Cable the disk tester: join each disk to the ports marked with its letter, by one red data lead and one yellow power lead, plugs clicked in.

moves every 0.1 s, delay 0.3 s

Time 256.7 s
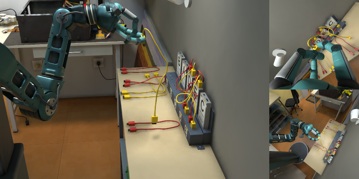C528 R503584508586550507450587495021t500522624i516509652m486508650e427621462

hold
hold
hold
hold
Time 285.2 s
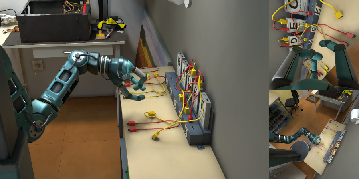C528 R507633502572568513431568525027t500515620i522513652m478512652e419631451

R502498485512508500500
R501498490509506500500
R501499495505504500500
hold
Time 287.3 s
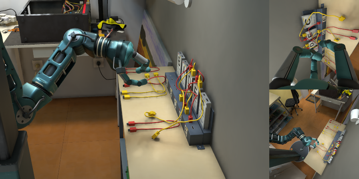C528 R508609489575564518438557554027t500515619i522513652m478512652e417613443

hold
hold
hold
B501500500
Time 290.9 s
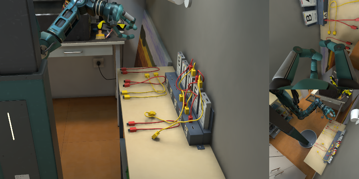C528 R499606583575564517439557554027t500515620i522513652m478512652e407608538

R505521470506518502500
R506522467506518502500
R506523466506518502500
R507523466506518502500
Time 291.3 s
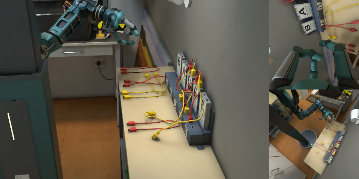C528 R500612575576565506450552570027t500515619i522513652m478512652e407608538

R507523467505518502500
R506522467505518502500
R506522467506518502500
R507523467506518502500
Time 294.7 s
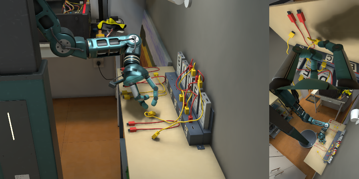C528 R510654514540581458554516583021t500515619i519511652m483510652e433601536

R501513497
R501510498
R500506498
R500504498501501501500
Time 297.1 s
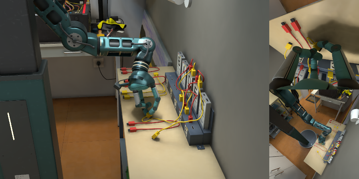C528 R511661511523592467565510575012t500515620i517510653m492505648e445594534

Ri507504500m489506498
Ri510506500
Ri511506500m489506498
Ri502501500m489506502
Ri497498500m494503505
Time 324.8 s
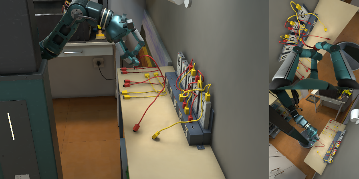C528 R501602502554583485416554491012t500515619i512507650m488507650e409609523

R503476500505503482500
R501481500505503482500
R500488500505502484500
R499493500504502488500
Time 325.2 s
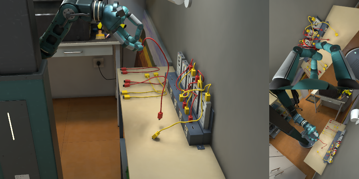C528 R503589502574566489433574499012t500515620i512507650m488507650e405609524

R499497499502501493500
hold
hold
hold
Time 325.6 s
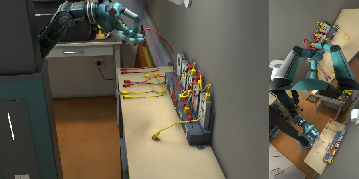C528 R504584502586551490450586506012t500515619i512507650m488507650e397610526

hold
hold
hold
hold
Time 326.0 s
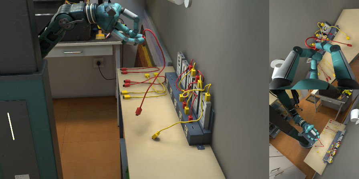C528 R504584501586550490451587506012t500515620i512507650m488507650e396610527

hold
hold
hold
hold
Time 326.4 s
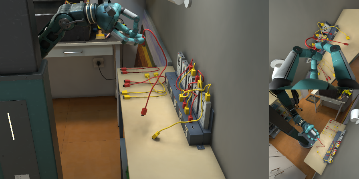C528 R504584501586550490450587506012t500515619i512507650m488507650e396610527

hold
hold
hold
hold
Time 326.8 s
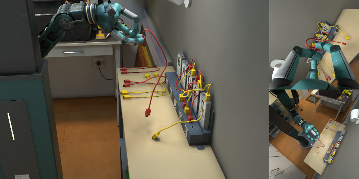C528 R504584501586550490450587506012t500515620i512507650m488507650e396610527

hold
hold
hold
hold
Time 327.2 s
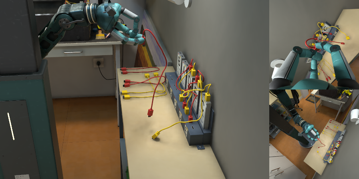C528 R504584501586550490450587506012t500515619i512507650m488507650e396610527

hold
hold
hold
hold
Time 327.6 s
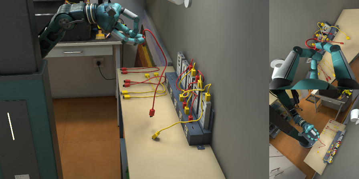C528 R504584501586550490450587506012t500515620i512507650m488507650e396610527

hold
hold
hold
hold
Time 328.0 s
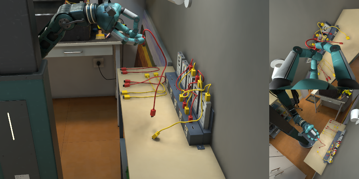C528 R504584501586550490450587506012t500515619i512507650m488507650e396610527

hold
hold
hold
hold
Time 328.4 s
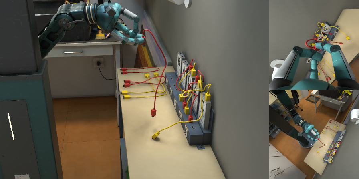C528 R504584501586550490450587506012t500515620i512507650m488507650e396610527

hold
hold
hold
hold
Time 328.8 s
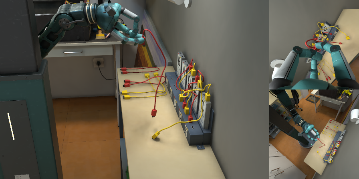C528 R504584501586550490450587506012t500515619i512507650m488507650e396610527

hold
B507500500
B522500500
B537500500
B545500500
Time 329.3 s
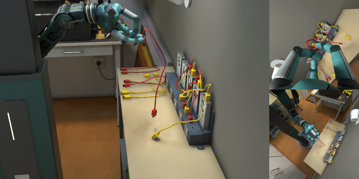C528 R504584501586550490450587506012t500515620i512507650m488507650e396610527

B544500500
B534500500
B516500500
hold
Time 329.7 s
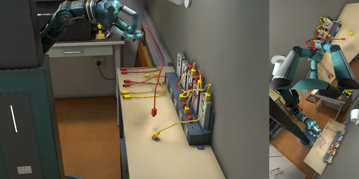C528 R502584514586550490450587506012t500515619i512507650m488507650e394610539

hold
hold
hold
hold
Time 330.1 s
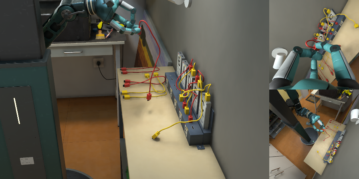C528 R501584524586550489451587506012t500515620i512507650m488507650e393610548

hold
hold
hold
hold
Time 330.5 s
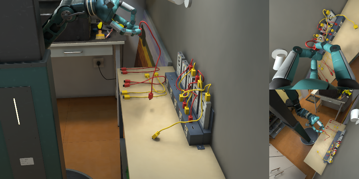C528 R501584523586550490450587506012t500515619i512507650m488507650e393610548

hold
hold
R500500502
R500501503
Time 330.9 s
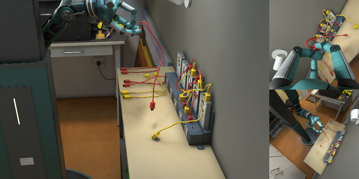C528 R502584523586550490450587506012t500515620i512507650m488507650e393610548

R500507505
R500515507
R500524507
R500529506
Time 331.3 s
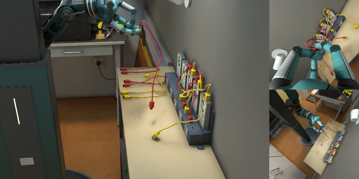C528 R502584524586550490450587506012t500515619i512507650m488507650e393610548

R500530503
R500529501
R501524500500499500500
R503520501500497501500
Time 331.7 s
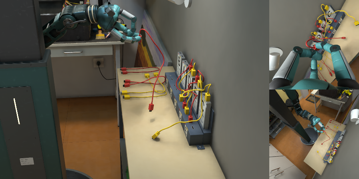C528 R502593526586550490450587506012t500515620i512507650m488507650e387609550

R508524502499496501500
R514532502499495501500
R522538503499495500500
R529539505499495500500
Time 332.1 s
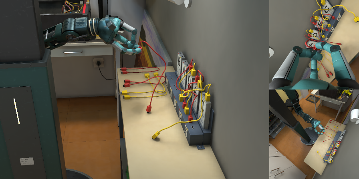C528 R502603527586550491450586505012t500515619i512507650m488507650e383609551

R534537507499496501500
R536534507499495501500
R538533507500495500500
R538532507500495500500
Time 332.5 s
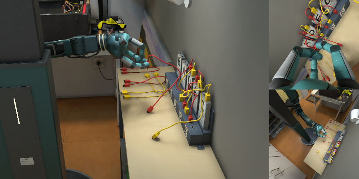C528 R511619528586551497449586500012t500515620i512507650m488507650e389610549

R536532507500495500500
R532531506500495499500
R526527504501497499500
R520523502502499499500
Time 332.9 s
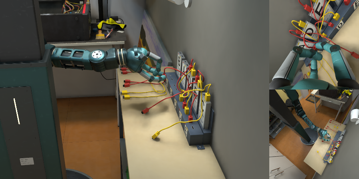C528 R527633531586551503449586497012t500515619i512507650m488507650e405609545

R512516501
R507510500
hold
hold
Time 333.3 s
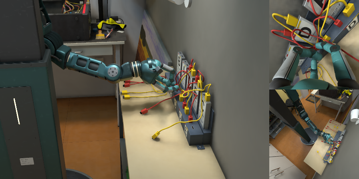C528 R538644533586550507450587495012t500515620i512507650m488507650e420606542

hold
hold
hold
hold
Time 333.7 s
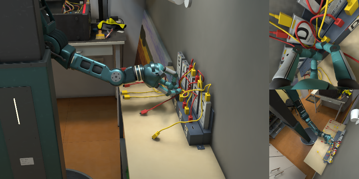C528 R540647533586550507450587496012t500515619i512507650m488507650e424604541

hold
hold
R500502501494501501500
R500503502489501501500
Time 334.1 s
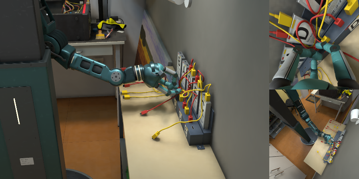C528 R540647533586550507450587496012t500515620i512507650m488507650e424604541

R501504502491501501500
R501504501
R501504501502500501500
R501503501506500501500
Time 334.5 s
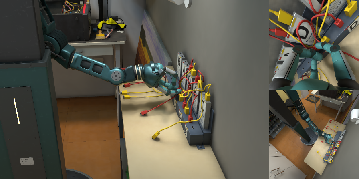C528 R540647533586551503449586489012t500515619i512507650m488507650e423605542

R501504499510500501500
R501504498513500501500
R501505498
R501507499502500501500
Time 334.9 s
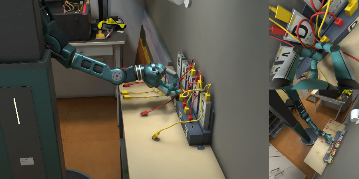C528 R541648534585552502449585490012t500515620i512507650m487507650e424604542

R501509500498500501500
R502511500498500501500
R503512500
R503513500
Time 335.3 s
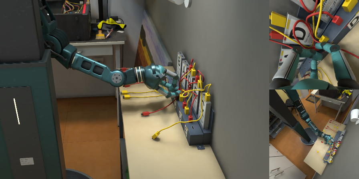C528 R541649533585551508449586499012t500515619i511506650m487507650e425604541

R503514500
hold
R501514500
R499515500
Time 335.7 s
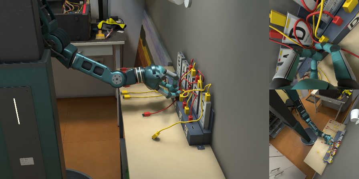C528 R541649533586550507450586497012t500515620i511506649m487508650e427603541

hold
hold
R502513501
R505511501
